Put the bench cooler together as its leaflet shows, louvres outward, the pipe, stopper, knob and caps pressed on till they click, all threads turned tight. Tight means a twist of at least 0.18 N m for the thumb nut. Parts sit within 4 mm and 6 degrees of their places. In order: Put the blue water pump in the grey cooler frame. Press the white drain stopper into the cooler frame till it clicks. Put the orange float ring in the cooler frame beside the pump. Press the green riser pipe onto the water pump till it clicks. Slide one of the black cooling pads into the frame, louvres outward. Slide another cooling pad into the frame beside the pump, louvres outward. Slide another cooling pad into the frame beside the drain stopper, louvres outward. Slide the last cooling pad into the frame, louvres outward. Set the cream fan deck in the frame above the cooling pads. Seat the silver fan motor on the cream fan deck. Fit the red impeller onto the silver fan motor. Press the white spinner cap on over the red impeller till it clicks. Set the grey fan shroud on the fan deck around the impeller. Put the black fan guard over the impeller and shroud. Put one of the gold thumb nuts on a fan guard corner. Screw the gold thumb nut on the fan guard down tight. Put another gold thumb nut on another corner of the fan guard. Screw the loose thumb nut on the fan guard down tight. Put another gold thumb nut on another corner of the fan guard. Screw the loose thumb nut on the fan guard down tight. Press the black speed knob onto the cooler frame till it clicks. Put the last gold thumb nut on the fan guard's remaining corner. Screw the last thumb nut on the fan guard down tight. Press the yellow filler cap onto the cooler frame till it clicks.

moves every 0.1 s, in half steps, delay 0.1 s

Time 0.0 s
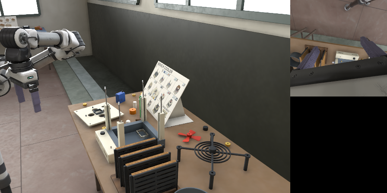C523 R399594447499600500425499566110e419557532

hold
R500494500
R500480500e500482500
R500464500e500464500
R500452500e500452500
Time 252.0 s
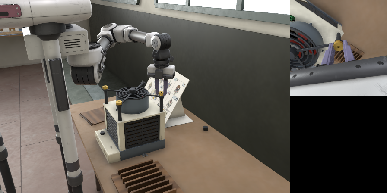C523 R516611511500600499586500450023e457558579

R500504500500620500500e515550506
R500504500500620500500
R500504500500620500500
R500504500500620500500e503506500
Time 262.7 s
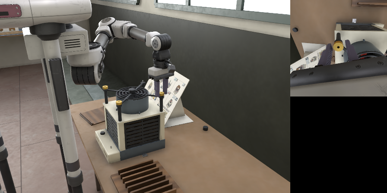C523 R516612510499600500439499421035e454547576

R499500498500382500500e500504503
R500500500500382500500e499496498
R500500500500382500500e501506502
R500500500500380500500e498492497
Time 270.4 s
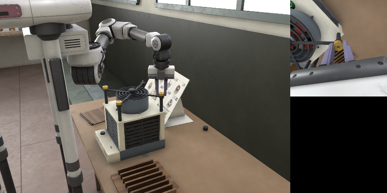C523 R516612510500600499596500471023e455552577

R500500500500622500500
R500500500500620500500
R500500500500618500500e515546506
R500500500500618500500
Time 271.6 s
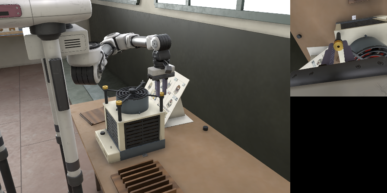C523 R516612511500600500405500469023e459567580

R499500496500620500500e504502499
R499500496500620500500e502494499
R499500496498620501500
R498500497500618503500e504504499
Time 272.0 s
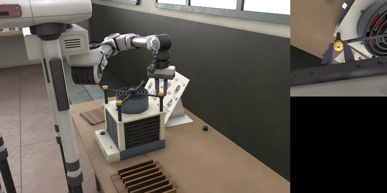C523 R516612511500600500413500550023e459566580

R498500497501618502500e503494500
R496500495501620502500
R498500497501620502500e500490500
R496500498501620502500e500492500
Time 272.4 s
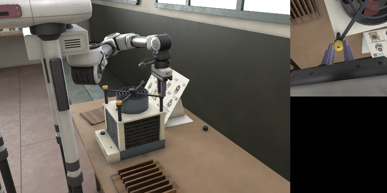C523 R516612511500600500480500598023e459567580

R496500498501618502500
R496500498501612502512
R496500498501576502500
R496500498501536502500
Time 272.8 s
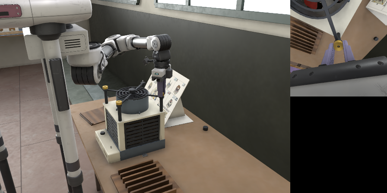C523 R516612511500600500556500583023e460570580

hold
hold
hold
hold
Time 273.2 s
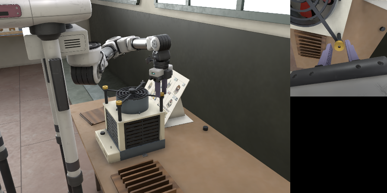C523 R515612510500600500562500578035e461571580

hold
hold
R500500500500452500500
R500500500500406500500
R501500502500382500500
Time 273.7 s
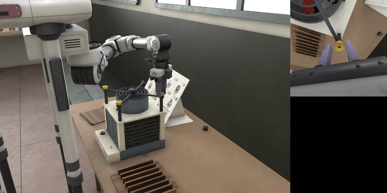C523 R516612510500600500535500594035e460568579

R500500500499380498500e485454497
R500500500499380498500
R500500500500380500500
R500500500500380500500
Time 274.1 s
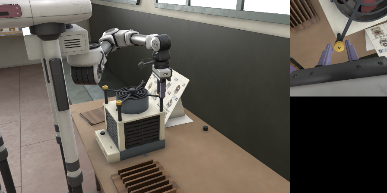C523 R516612510500600500453500588035e457559579

R500500500500380500500
R498498501499380498500
R500498500499380498500
R500500500500380500500e493466491
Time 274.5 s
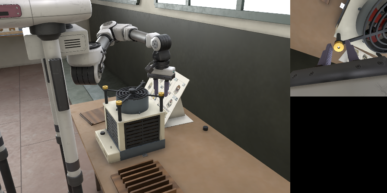C523 R515612510500600500403500522035e455549577

R500502500500380500500e498484494
R500500500500380500500e500498500
R500500500500380500500e500504503
R500500500500380500500e500502503
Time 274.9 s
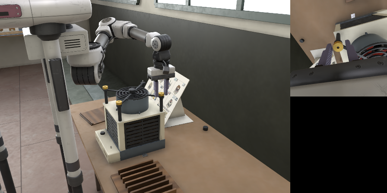C523 R515612510499600500419499441035e455547576

R500500500500380500500e498502501
R500500500500380500500e496490498
R500500500500380500500e498498501
R499500498502380499500e499494498
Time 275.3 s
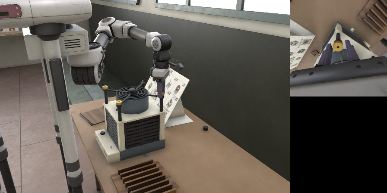C523 R515612510499600499491499400035e454547576

R499500498502380499500e501506502
R500500500500380500500e499496498
R500500500500386500479e501508504
R500500500500424500500
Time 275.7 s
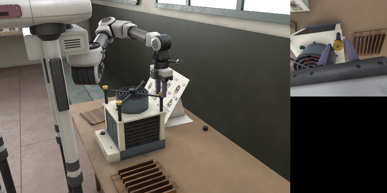C523 R515612510499600500568500426035e454547576

R500500500500472500500
R501500502500536500500e505520506
R500500500500586500500
R500500500500612500500
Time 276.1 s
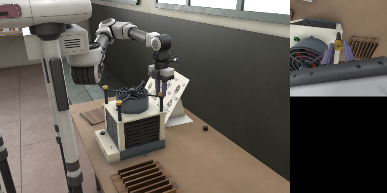C523 R515613510499600499556500417023e455551577

R502500499500616500500
R502500499500618500500
R502500499500618500500e516550508
R503500498500618500500
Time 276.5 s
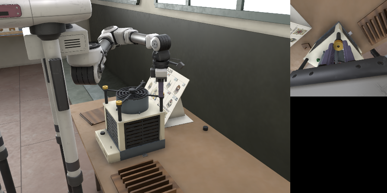C523 R515613511499600500478500403023e457560579

R502500496500616500500
R502500496498616501500
R501500494498618501500e504506499
R501500494498618501500
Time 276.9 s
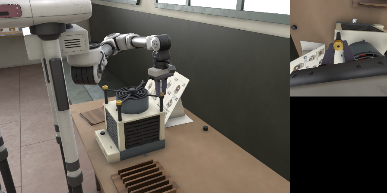C523 R515613511500600500414500450023e459566580

R501500494498618501500e504506502
R499500493498618501500e500492500
R499500493498616501500
R498500494498616501500e500498500
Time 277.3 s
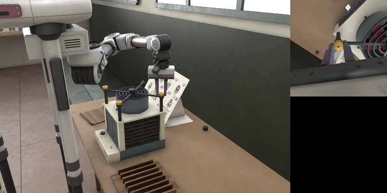C523 R516613511500600500404500529023e459566580

R498500494498618501500e500496500
R495500494500618503500
R495500494500618503500e502494499
R495500494500618503500e503496500
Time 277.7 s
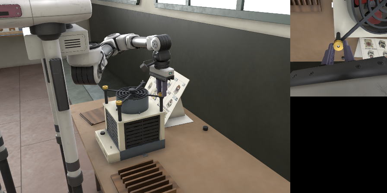C523 R516613511501600500456500590023e459567580

R493500495500612503500e504508499
R495500497500574503500e507518502
R496500498500534503500
hold
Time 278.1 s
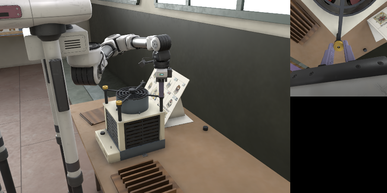C523 R516613511500600500506500600024e460568580

R499500498500504500500
R499500498500502500511
hold
hold
hold
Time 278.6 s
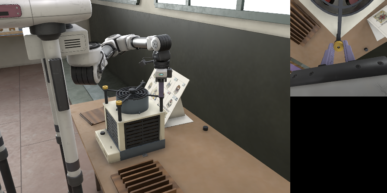C523 R516613511499600500507500600030e460568580

hold
hold
R500498500
R500486500
R501470502e493462498
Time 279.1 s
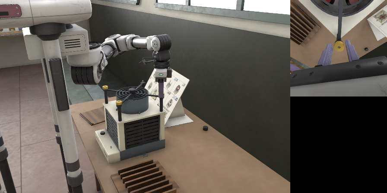C523 R516612510499600500507500600035e460568579

R509452505e488436494
R520440515e494442492
R541428529e504460492
R557424544e507450487
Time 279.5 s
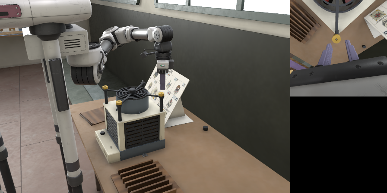C523 R520600514499600500507500600035e459557578

R575432553e509440483
R583448557502498499500e522456483
R593472557500490497500e536482484
R600494559501480494500
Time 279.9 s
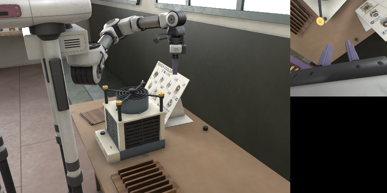C523 R536589525500600499505501600035e464548574

R604514558500466490500
R603530556502454486500
R599548554503444485500
R594560551506438485503
